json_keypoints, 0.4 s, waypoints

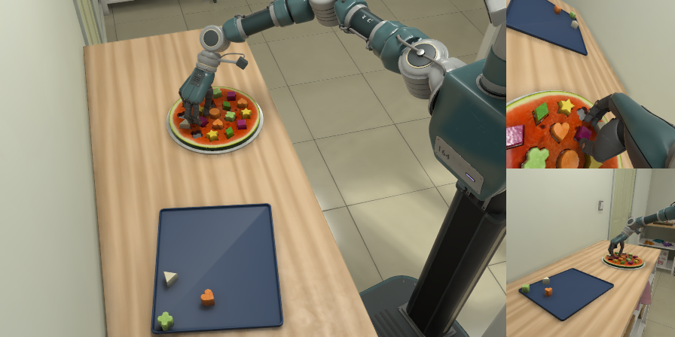R 415 -604 51, 0 0 -100, 88 48 0, 27, tips 14 25 124, 23 67 125, 6 68 125, -10 42 59, -22 40 53. Base. Camera 803 465 1067, -31 -60 -74, -89 46 0
{"arm": {"points": [415.3, -603.4, 171.4, 394.5, -614.9, 51.4, 436.0, -592.4, 51.3], "thumb": [14.3, 25.3, 124.0], "index": [23.1, 67.2, 125.2], "middle": [6.4, 68.1, 125.2], "ring": [-9.7, 41.7, 58.8], "little": [-22.0, 40.5, 53.1]}, "base": [0.0, 0.0, 0.000]}

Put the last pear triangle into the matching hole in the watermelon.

{"arm": {"points": [458.2, -533.8, 199.9, 438.1, -546.5, 79.9, 478.4, -521.4, 79.9], "thumb": [14.5, 25.6, 124.0], "index": [24.1, 68.2, 125.2], "middle": [6.4, 67.7, 125.3], "ring": [-9.7, 40.1, 66.0], "little": [-21.2, 39.2, 59.3]}}
